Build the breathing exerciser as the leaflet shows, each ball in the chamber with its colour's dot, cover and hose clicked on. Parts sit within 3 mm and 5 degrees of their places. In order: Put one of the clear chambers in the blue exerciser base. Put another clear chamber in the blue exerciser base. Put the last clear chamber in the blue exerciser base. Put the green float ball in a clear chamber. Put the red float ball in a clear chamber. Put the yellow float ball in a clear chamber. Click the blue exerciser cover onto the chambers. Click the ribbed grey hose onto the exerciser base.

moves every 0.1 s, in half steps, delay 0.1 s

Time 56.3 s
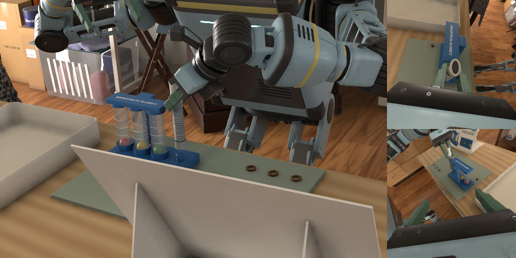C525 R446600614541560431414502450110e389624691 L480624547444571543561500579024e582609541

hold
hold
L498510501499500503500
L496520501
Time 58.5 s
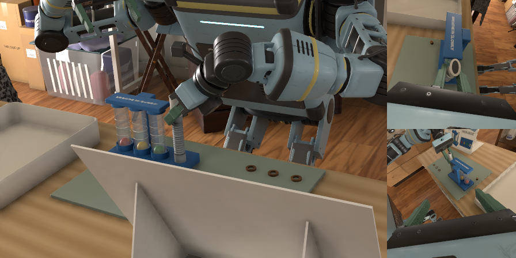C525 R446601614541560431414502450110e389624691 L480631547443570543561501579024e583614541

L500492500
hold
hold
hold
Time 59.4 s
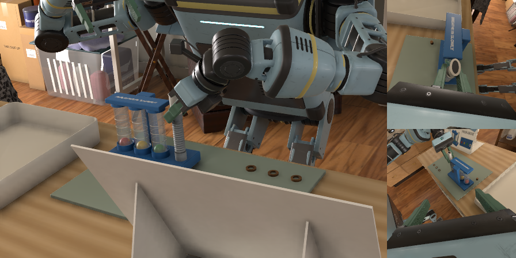C525 R446600614541560431414502450110e389624691 L480630547444571543561501579024e582613541

L498506501500500500518
hold
hold
hold
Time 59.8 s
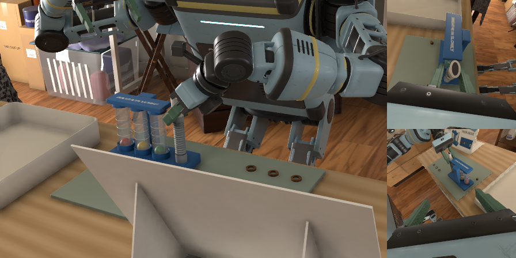C525 R446601614541560431414502450110e389624691 L480631547443570543561501579040e583614541

L504498499
L511484494
L517470487
L523456481
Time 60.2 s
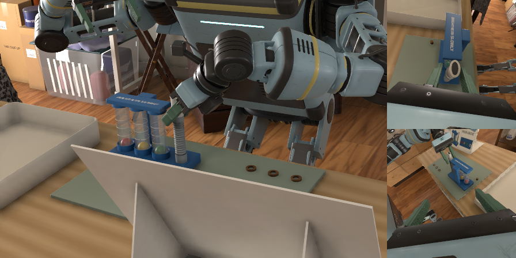C525 R446601614541560431414502450110e389624691 L480630547444571543561501579042e583613541

L526446477
L529434476
L529428476e506460500
L526430479e507460502
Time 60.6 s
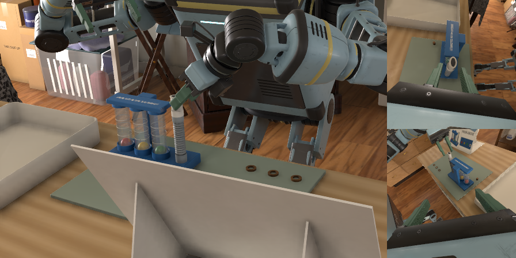C525 R446600614541560431414502450110e389624691 L486618542443571543561501579042e585608541

L523440483500500500518e503466501
L517456487
L510472492
L503486497
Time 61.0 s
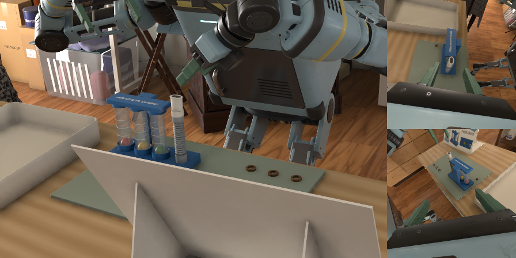C525 R446601614541560431414502450110e389624692 L491606539443571543561501579060e586601541

hold
L500500500
hold
hold
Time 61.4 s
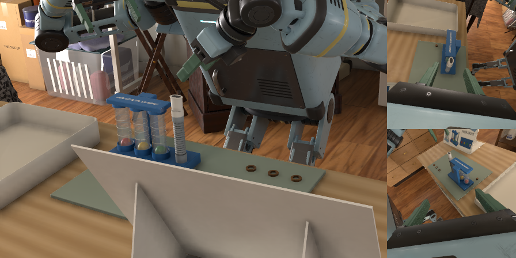C525 R446601614541560431414502450110e389624692 L492604538443570543561501579060e586600541

hold
hold
hold
hold
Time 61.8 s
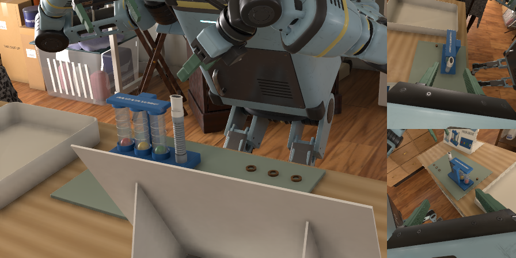C525 R446600614541560431414502450110e389624692 L492604538443570543561501579060e586600541

hold
hold
hold
hold
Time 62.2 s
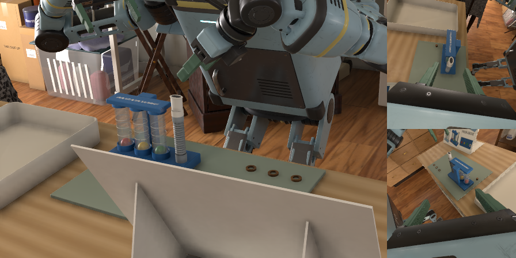C525 R446600614541560431414502450110e389624692 L492604538443570543561501579060e586600541

done
